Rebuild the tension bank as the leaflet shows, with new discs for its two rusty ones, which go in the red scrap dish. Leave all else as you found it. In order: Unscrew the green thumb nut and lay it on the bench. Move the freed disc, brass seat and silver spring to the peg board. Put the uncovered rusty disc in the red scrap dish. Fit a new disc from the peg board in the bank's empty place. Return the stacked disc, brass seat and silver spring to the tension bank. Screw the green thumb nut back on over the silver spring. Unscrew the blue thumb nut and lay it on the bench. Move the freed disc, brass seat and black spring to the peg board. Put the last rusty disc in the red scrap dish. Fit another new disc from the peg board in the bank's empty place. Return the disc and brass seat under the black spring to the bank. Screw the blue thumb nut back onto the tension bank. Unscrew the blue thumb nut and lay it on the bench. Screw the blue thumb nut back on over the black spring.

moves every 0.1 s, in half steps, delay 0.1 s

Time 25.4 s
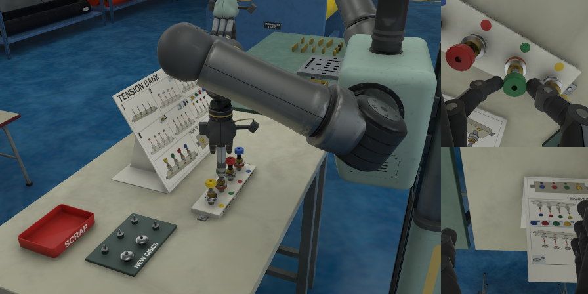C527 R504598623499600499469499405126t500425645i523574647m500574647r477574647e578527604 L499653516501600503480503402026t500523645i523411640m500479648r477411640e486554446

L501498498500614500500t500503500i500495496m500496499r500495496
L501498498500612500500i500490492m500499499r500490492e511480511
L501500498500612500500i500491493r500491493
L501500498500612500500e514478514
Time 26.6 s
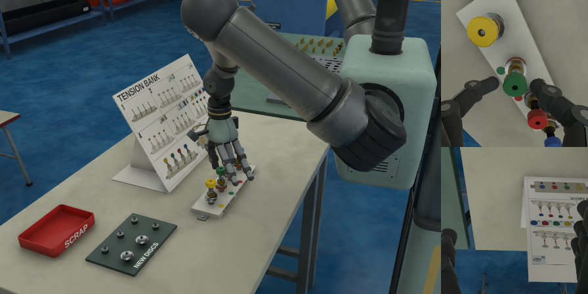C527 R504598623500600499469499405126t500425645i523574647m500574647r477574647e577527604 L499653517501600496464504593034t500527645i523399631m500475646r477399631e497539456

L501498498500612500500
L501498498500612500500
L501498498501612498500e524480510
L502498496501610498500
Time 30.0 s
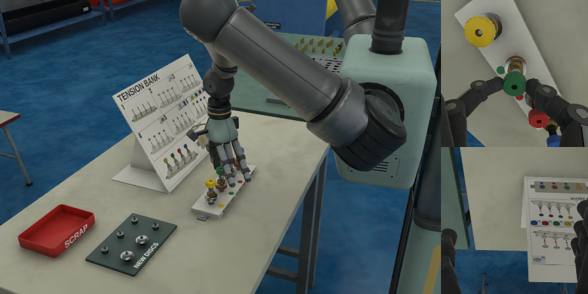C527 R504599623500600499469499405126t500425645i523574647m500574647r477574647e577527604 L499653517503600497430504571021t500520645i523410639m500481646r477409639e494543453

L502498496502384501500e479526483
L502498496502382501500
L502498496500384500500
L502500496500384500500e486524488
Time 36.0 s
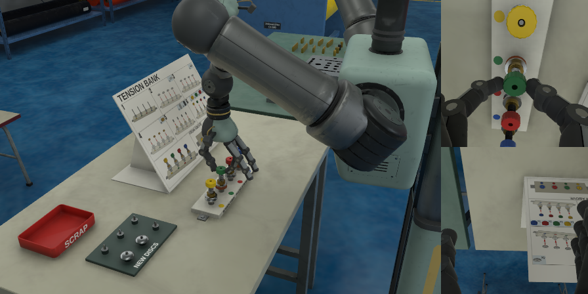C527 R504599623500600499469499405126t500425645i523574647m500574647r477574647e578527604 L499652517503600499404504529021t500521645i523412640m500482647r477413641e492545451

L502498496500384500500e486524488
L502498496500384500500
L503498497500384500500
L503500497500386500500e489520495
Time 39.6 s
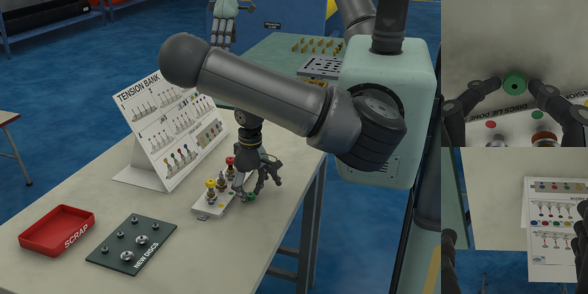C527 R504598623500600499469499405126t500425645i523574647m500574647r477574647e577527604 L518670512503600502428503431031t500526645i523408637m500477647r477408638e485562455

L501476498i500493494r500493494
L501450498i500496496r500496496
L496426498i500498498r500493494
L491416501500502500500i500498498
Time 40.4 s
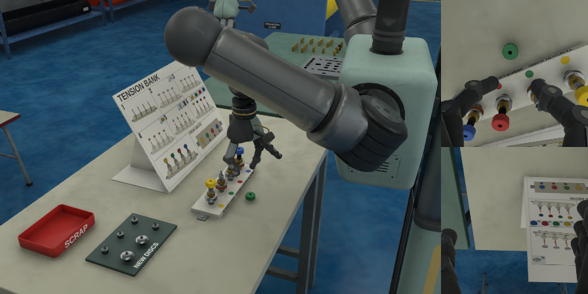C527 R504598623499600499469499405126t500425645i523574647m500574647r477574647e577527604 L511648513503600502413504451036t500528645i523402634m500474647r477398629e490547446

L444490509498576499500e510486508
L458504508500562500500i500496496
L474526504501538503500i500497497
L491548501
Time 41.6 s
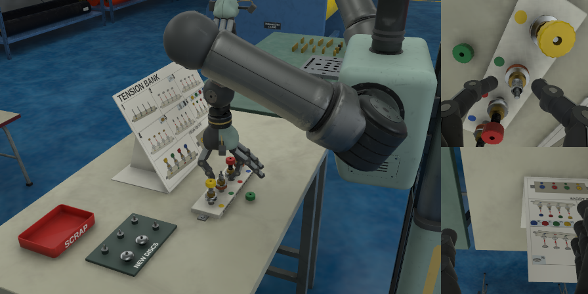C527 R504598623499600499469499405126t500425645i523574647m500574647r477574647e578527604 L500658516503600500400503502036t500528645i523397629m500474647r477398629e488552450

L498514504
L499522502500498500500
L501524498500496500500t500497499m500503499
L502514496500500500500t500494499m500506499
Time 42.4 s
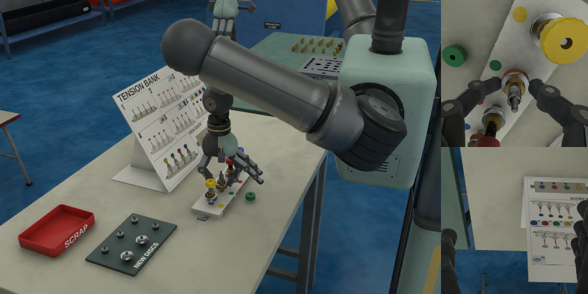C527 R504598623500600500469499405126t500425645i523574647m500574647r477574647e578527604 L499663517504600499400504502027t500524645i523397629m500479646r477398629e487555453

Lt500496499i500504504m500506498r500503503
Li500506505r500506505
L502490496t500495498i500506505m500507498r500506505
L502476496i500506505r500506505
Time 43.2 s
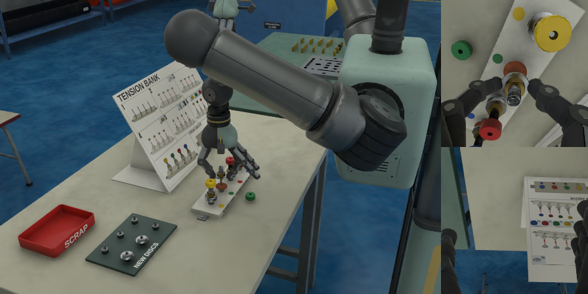C527 R504598623500600499469499405126t500425645i523574647m500574647r477574647e578527604 L499655517503600499400503502025t500523645i523408638m500480646r477408638e490549450

L495454491
L486458481
L476474470500502500500r500501500
L461490458500504500500r500503502
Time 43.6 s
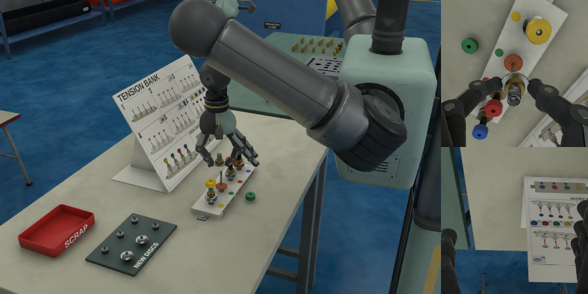C527 R504598623499600499469499405126t500425645i523574647m500574647r477574647e577527604 L497646515504600499400504502025t500523645i523407637m500480646r477407637e491545446

L454500449500506500500r500504503
L452504448r500504502
L455504451500504500500e501500461
L455502451
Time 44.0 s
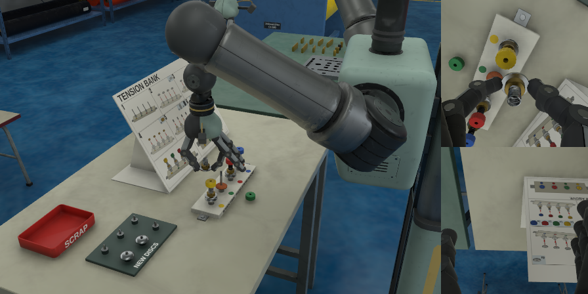C527 R504598623500600499469499405126t500425645i523574647m500574647r477574647e577527604 L487646504504600500400504506025t500523645i523407637m500480646r477412640e491545434

L454502449499504502500
L454504449499504502500
L453504450500504500500
L453502450500504500500
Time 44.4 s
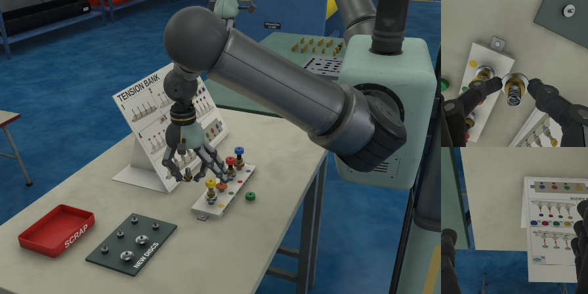C527 R504598623499600499469499405126t500425645i523574647m500574647r477574647e577527604 L476647493504600499400504509025t500523645i523407637m500480646r477413640e491546426

L454502449
L456502449499504502500e504502476
L456510454499504502500e497514477
L460520455500504500500e487532475
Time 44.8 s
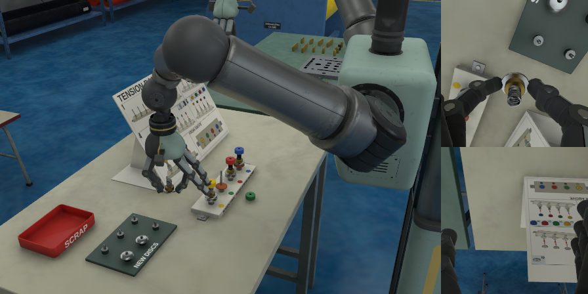C527 R504598623500600500469499405126t500425645i523574647m500574647r477574647e578527604 L466648483503600499401503512025t500523645i523407637m500480646r477413640e491548419

L471532466
L484540482
L497530492499500502500
L502512496
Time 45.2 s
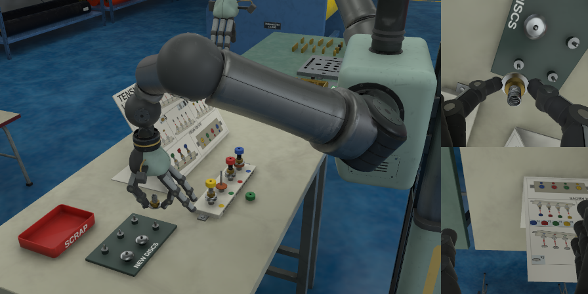C527 R503598623500600500469499405126t500425645i523574647m500574647r477574647e578527604 L460654477504600499401504513025t500523645i523407637m500480646r477413640e489553416

L503500499
hold
hold
hold
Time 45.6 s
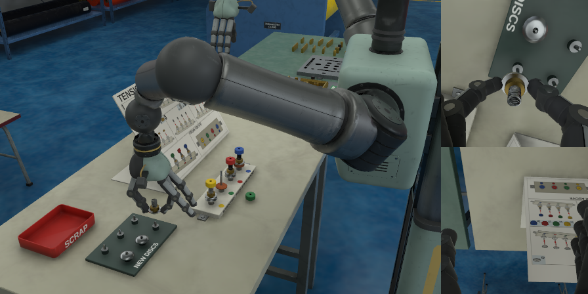C527 R504598623499600500469499405126t500425645i523574647m500574647r477574647e578527605 L460656477503600499401503513025t500523645i523407637m500480646r477413640e489554416

L500512504
L499526508e485528509
L500530504e483538504
L501528498
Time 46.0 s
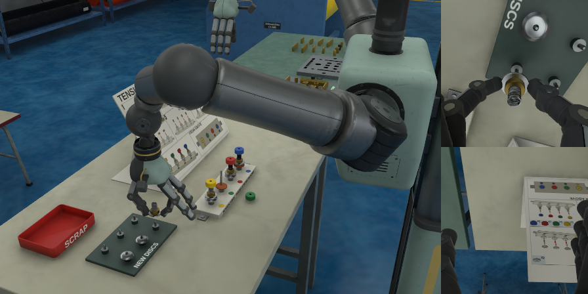C527 R504599623500600499469499405126t500425645i523574647m500574647r477574647e578527604 L460661478503600499401503513025t500523645i523407637m500480646r477413640e486559417

L503524499
L503520499
L503518499500498500500
L503516499t500497499m500505499
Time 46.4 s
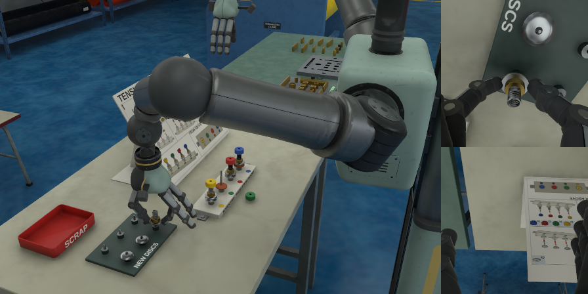C527 R504598623499600500469499405126t500425645i523574647m500574647r477574647e578527604 L460666478503600499401504512025t500523645i523407637m500480646r477413640e485562417

Lt500499500m500502500
L503502499500502500500t500501500m500499500
hold
Lt500501500m500499500
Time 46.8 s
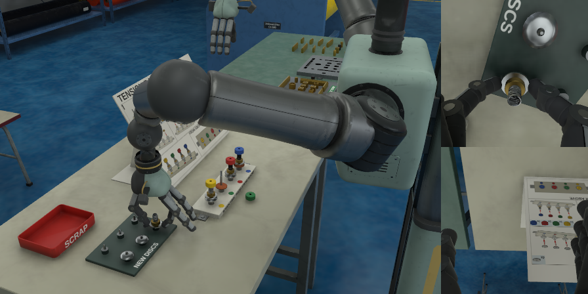C527 R504598623500600500469499405126t500425645i523574647m500574647r477574647e578527604 L460667478504600499401504513028t500525645i523407637m500478647r477413640e485563418

Lt500501500m500499500
Lt500503500m500497500
Lt500504500m500496500
Li500498498r500496498
Li500494495r500491494
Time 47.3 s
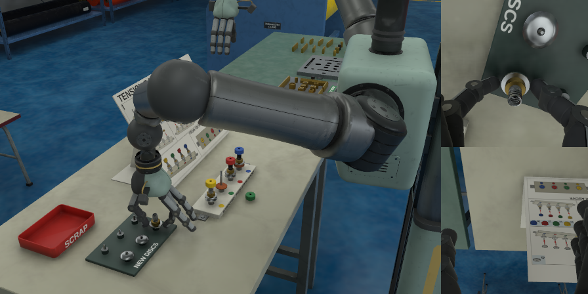C527 R504598623500600500469499405126t500425645i523574647m500574647r477574647e578527604 L460667478504600499401504513035t500528645i523407637m500475647r477412640e485563418

L501482498i500496496m500499500r500490493
L501446498i500495496m500499500r500490493
L507420505r500493494
L518412514t500499500
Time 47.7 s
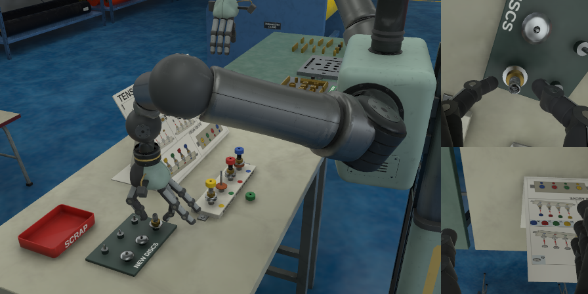C527 R503598623500600500469499405126t500425645i523574647m500574647r477574647e578527604 L460660478503600499401504513037t500529645i523406636m500474647r477400632e486560417

L538428533500498500500i500496497r500499499
L562456558500496500500i500496497e504472536
L583478578500494500500i500496497r500497498e499478554
L597486590500492500500i500496496r500496496
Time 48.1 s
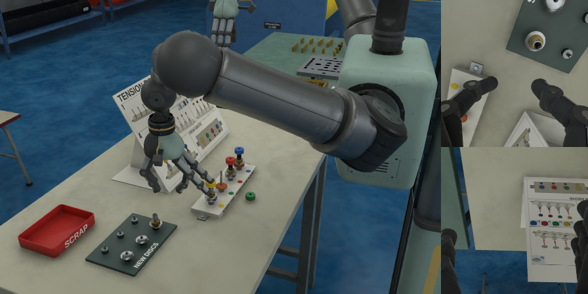C527 R504598623500600500469499405126t500425645i523574647m500574647r477574647e577527604 L472647490503600499401503510036t500528645i523402633m500474647r477400632e489551423

L602490594501492498500i500496496r500497498
L600492593501492498500
L590496581501492498500
L570504561503494499500i500493494e503500566
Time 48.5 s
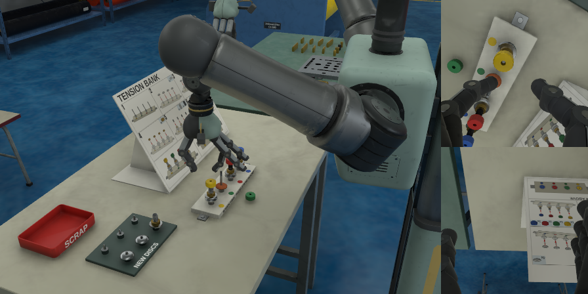C527 R504598623500600500469499405126t500425645i523574647m500574647r477574647e577527604 L493645510503600499400503504036t500528645i523402633m500474647r477398630e488550440

L544520540
L521544517i500496496
L507558503i500499499
L503558499
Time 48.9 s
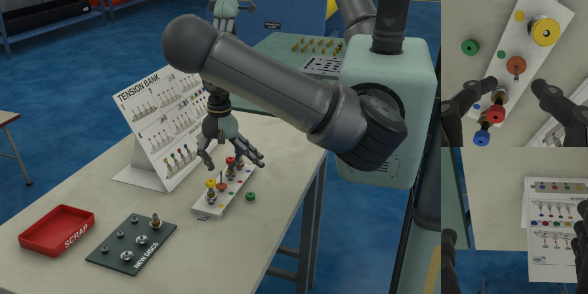C527 R504598623499600499469499405126t500425645i523574647m500574647r477574647e577527604 L499652516503600500400503503036t500528645i523398630m500474647r477398630e487552447

L502540496i500497498
L502518496
Li500499499
hold
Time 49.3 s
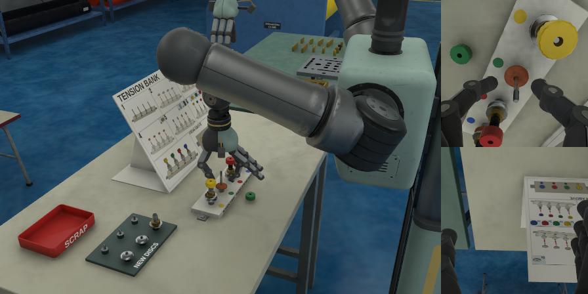C527 R504598623499600499469499405126t500425645i523574647m500574647r477574647e578527604 L499659516504600500400504503036t500528645i523397629m500474647r477398630e485558449

hold
L500510500
L498522504
L499526502500496500500
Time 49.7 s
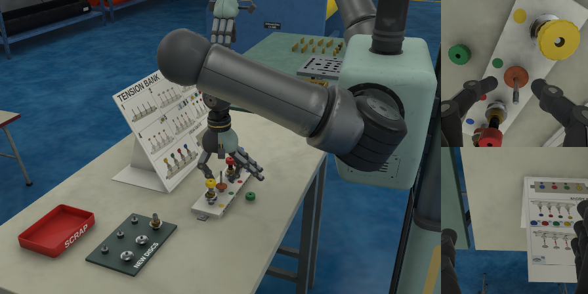C527 R504598623499600499469499405126t500425645i523574647m500574647r477574647e577527604 L499661516504600500400504503036t500528645i523397629m500474647r477398630e485559449

L502524501t500497500m500502500
L503514499t500494500m500505500
L502504496500502500500m500505500
L502498496500504500500t500494500m500505500
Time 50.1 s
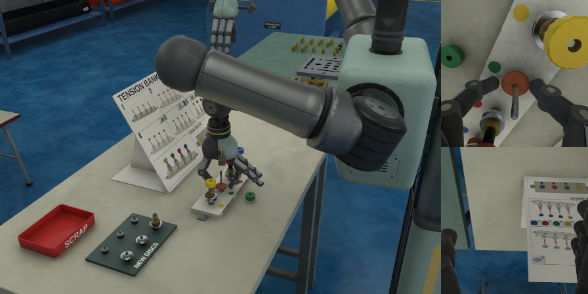C527 R504599623500600499469499405126t500425645i523574647m500574647r477574647e577527604 L499665517504600500400504501030t500525645i523397629m500477647r477398630e484562451

Lt500499500m500505500
Lt500498499m500501500
Lt500495498i500502502m500505498r500500499
L502496496t500493498i500505504m500506498r500503503
L502482496i500506505m500507498r500505504
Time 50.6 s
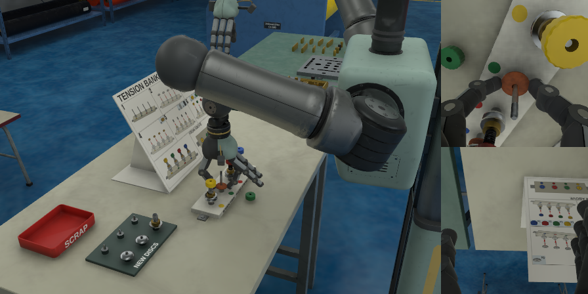C527 R504598623500600499469499405126t500425645i523574647m500574647r477574647e578527604 L499665517504600500400504503026t500523645i523398630m500479647r477400631e484562451

L501464498i500506505r500504503
L503450499i500506505r500503502e512466492
L503444499i500506504r500505503
L501442498i500502502r500505504
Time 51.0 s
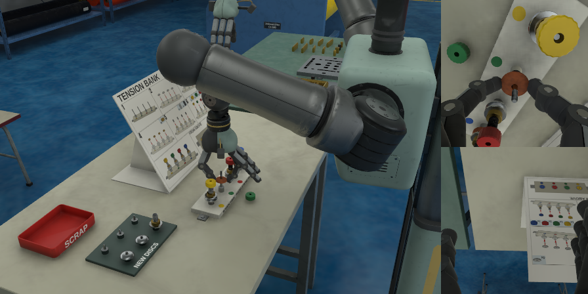C527 R504598623500600499469499405126t500425645i523574647m500574647r477574647e578527604 L499657517504600500400504503025t500523645i523406636m500479647r477405636e486555449

L500444496i500501500r500506504
L488450493i500502501r500504502
L475464487500498500500r500500499
L458484481502496501500i500504503r500501501
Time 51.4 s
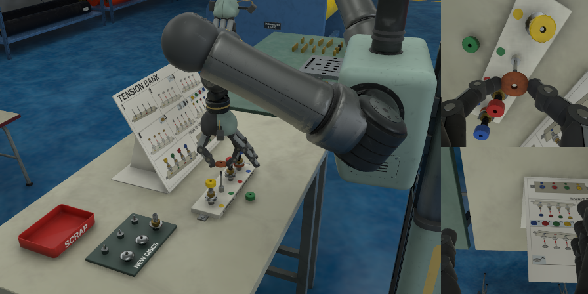C527 R504598623499600499469499405126t500425645i523574647m500574647r477574647e577527604 L497646516504600500400504503025t500522645i523409638m500479647r477412640e488550445

L444498474506494500500
L435504473506494500500
L436506471504494500500i500500499r500501500
L438504472504494502500i500499499r500499499e497506471
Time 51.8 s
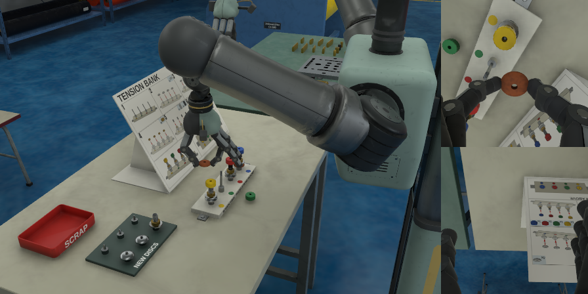C527 R504598623500600499469499405126t500425645i523574647m500574647r477574647e577527604 L486645512504600503400504499025t500522645i523412640m500479647r477412640e487552439

L440504473504494502500i500500499r500499499e498506473
L441504475506496502500i500501501r500501500e497508475
L437504474506496500500
L438504472504494500500
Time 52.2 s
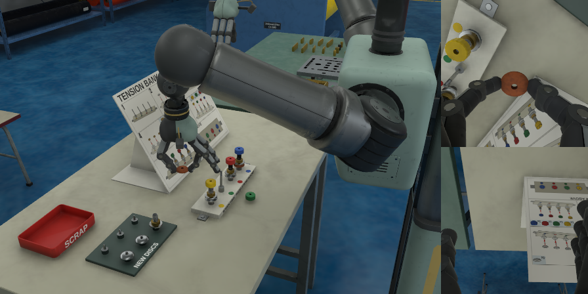C527 R504598623499600499469499405126t500425645i523574647m500574647r477574647e578527604 L472647507503600507400503495025t500522645i523412640m500479647r477412640e486553432

L438504472504494502500
L439504475506494502500
L439504475506494502500
L442504474504496502500
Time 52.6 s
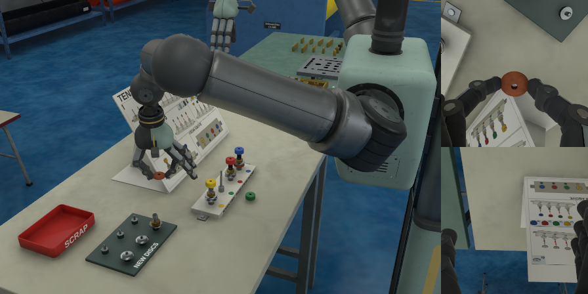C527 R504598623500600499469499405126t500425645i523574647m500574647r477574647e578527604 L456648500503599511401504490025t500522645i523413641m500479647r477413640e485557427

L440504473504496502500
L439504475506494502500
L439504475506494502500
L442504474504494502500
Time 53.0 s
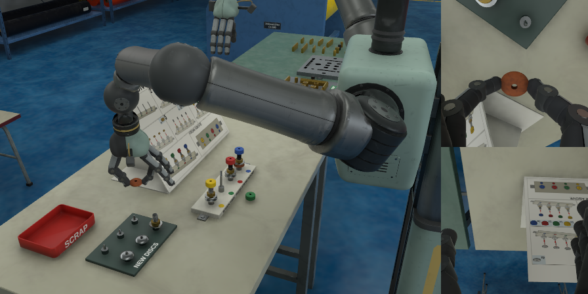C527 R504598623499600500469499405126t500425645i523574647m500574647r477574647e578527604 L444649496502599514401504487025t500522645i523413641m500479647r477413640e484559426

L442504474504494502500
L441504475506496502500e494510515
L439502475506496502500
L439502475506494502500
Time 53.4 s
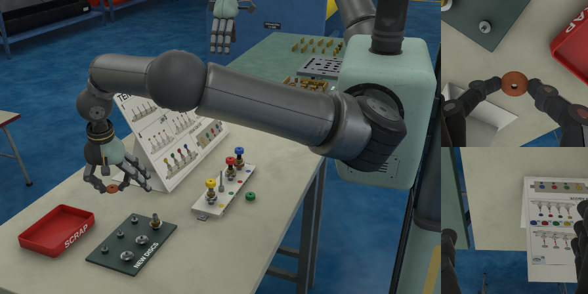C527 R504598623499600500469499405126t500425645i523574647m500574647r477574647e578527604 L429651490500598518401504483025t500522645i523413641m500479647r477413640e483562427

L439504475506494502500
L439504475504494502500
L442504474504494502500
L441506475506494502500e487540542
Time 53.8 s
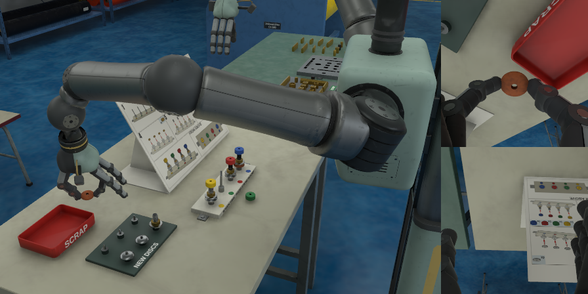C527 R504598623499600500469499405126t500425645i523574647m500574647r477574647e578527604 L415652485499598522402504479025t500522645i523413641m500479647r477413640e481566433

L445510477506494502500
L464520483
L480524490
L493518495
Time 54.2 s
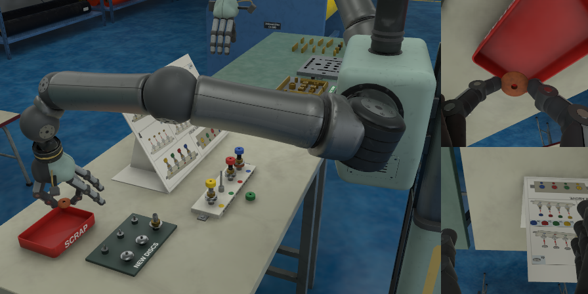C527 R503598623500600500469499405126t500425645i523574647m500574647r477574647e578527604 L404655480498597524403504476025t500522645i523413641m500479647r477413640e479574440

L501504498
hold
hold
hold
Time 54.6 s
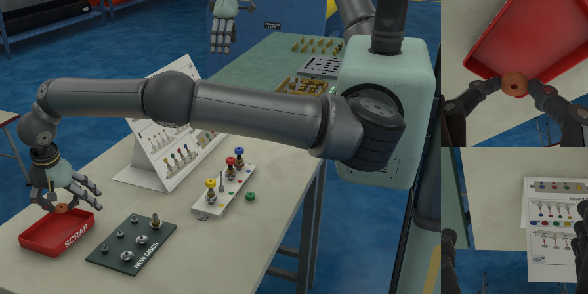C527 R504598623499600500469499405126t500425645i523574647m500574647r477574647e578527604 L403657480497597524403503476025t500522645i523413641m500479647r477413640e479574440

hold
hold
L504500500
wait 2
L505498498
hold
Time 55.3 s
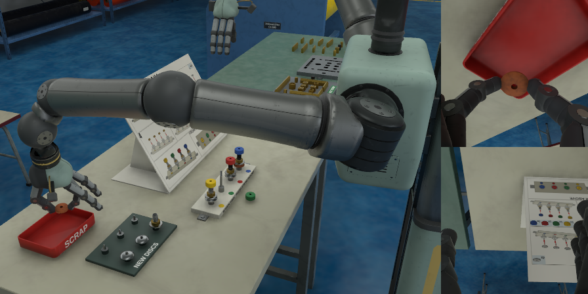C527 R504598623500600500469499405126t500425645i523574647m500574647r477574647e578527604 L404657480497597524403503476025t500522645i523413641m500479647r477413640e479574440

L506510500
L508532506
L510548508500498500500
L508548508500494500500
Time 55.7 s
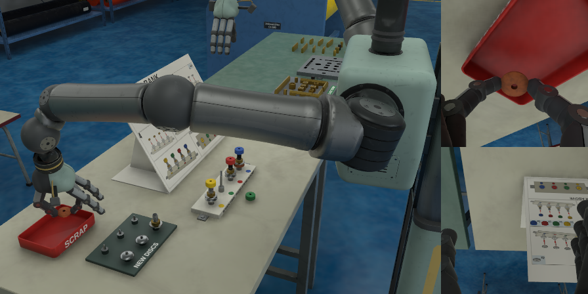C527 R504598623499600500469499405126t500425645i523574647m500574647r477574647e578527604 L404663482497597524403503476025t500522645i523413641m500479647r477413640e479578439

L507536505t500497500m500504499
L506516500502500501500t500501500m500501500
L505502498502504501500m500499500
hold
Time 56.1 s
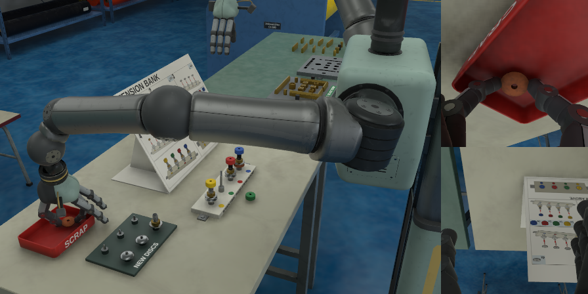C527 R504598623500600500469499405126t500425645i523574647m500574647r477574647e578527604 L405669482497597525403504475027t500524646i523413641m500478647r477413640e478580438

Lt500501500m500499500
Lm500499500
Lt500505500i500498499m500495500r500498499
Li500491494m500496500r500491495
